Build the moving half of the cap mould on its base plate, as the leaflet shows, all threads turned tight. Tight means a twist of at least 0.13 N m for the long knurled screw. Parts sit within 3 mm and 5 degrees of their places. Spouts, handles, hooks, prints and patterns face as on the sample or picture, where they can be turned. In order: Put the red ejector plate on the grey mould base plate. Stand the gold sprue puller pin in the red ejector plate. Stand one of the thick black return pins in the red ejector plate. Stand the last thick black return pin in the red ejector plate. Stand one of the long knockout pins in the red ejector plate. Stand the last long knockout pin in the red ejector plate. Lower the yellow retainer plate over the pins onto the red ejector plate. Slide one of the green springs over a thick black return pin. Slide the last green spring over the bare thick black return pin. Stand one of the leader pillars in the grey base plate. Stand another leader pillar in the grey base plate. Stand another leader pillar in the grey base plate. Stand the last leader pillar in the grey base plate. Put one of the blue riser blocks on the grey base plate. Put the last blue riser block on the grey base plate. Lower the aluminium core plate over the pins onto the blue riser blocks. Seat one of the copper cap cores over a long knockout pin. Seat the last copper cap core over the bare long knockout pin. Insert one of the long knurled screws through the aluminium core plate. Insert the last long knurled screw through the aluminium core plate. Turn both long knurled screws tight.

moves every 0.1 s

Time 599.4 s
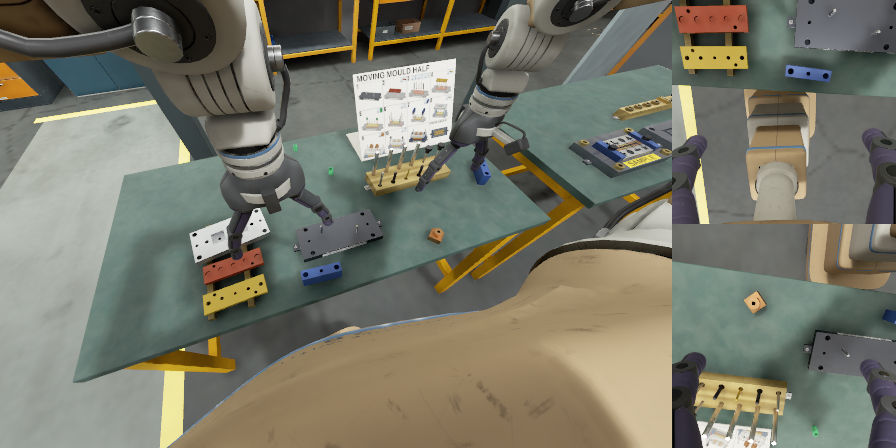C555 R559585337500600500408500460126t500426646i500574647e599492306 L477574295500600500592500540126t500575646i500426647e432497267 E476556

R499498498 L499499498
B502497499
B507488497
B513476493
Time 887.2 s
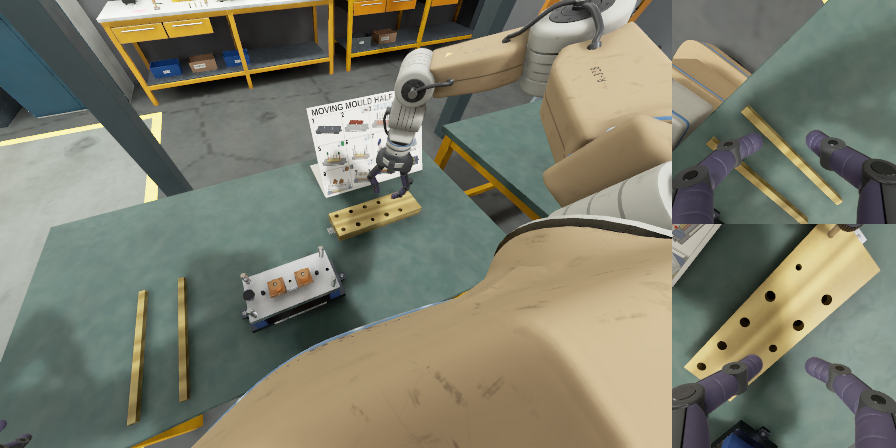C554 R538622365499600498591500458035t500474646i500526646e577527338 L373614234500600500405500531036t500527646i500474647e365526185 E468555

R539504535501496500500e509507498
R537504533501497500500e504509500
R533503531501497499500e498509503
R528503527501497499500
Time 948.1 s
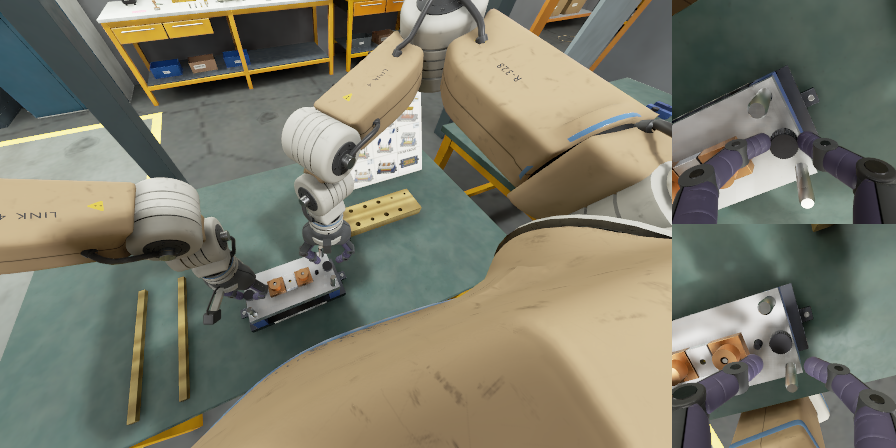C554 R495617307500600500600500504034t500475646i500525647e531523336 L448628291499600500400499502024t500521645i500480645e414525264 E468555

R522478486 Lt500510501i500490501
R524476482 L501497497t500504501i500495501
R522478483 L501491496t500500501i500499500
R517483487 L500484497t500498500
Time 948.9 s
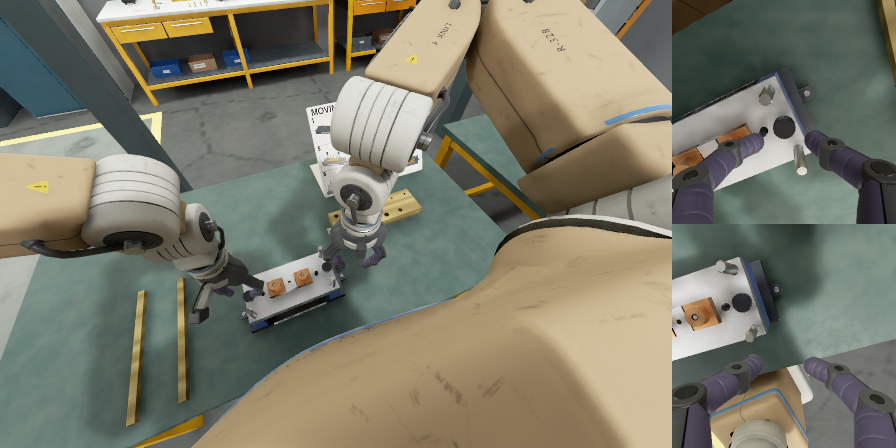C554 R507606299500600499600500504033t500475646i500525647e537513335 L447616287499600501400499502034t500525646i500476646e412516261 E468555

L497478474
L497478471
L497479473
R500499498 L498483479
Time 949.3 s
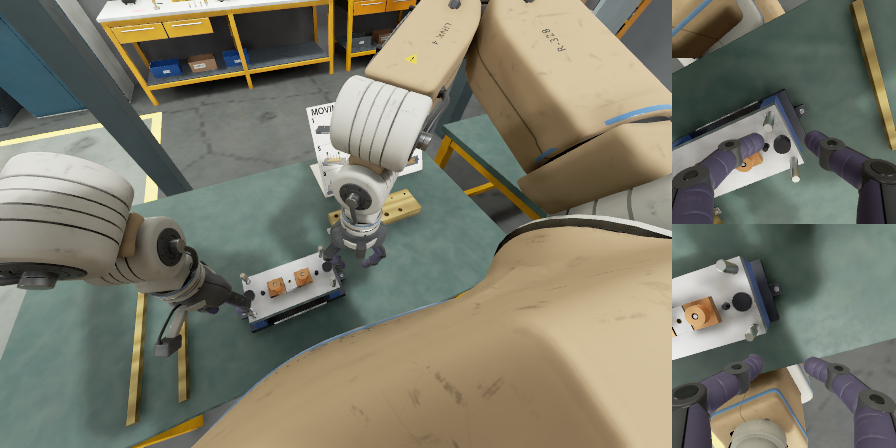C554 R507606299500600499600500504033t500475646i500525647e538513335 L446608277499600501400499502033t500525646i500476646e407509257 E468555

L498488484
L499493489
L500497494
hold
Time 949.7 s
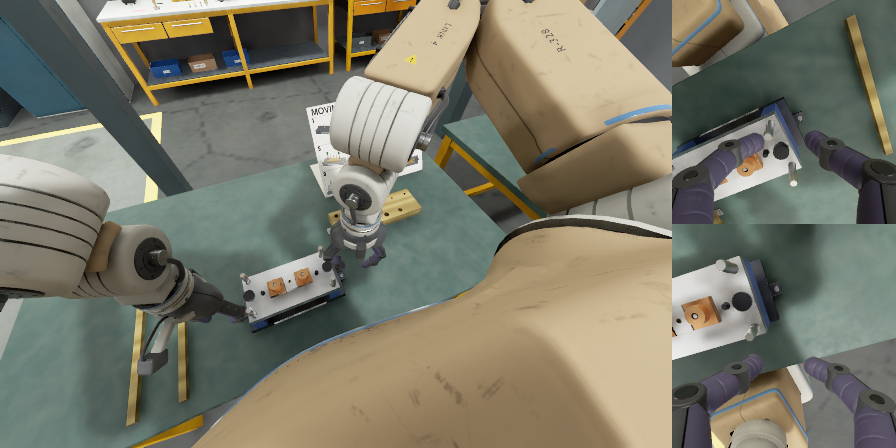C554 R507606299500600499600500504033t500475646i500525647e537513335 L446605273499600501400499502033t500525646i500476646e405506255 E468555

hold
hold
hold
hold
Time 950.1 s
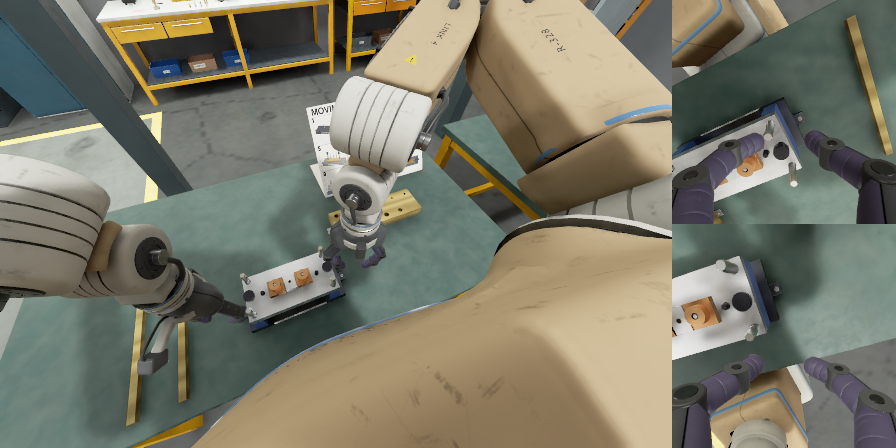C554 R507606299500600499600500504033t500475646i500525647e537513335 L446605273499600500400499502033t500525646i500476646e405506255 E468555

hold
hold
hold
hold
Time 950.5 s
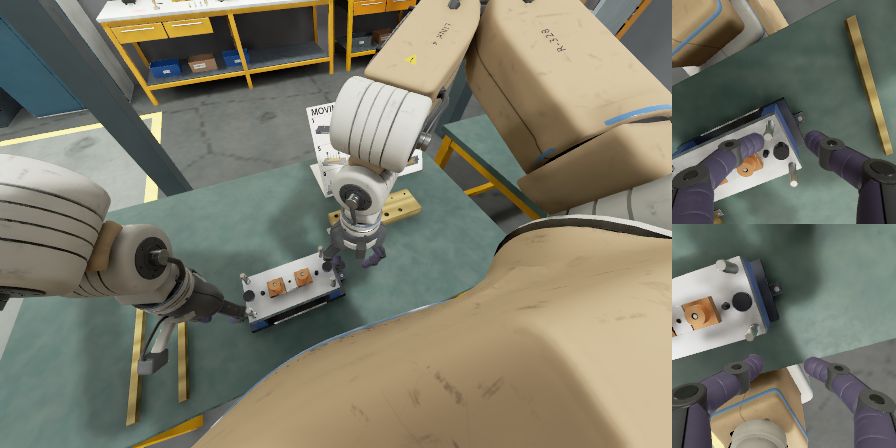C554 R507606299500600499600500504033t500475646i500525647e537513335 L446605273499600500400499502033t500525646i500476646e405506255 E468555

done
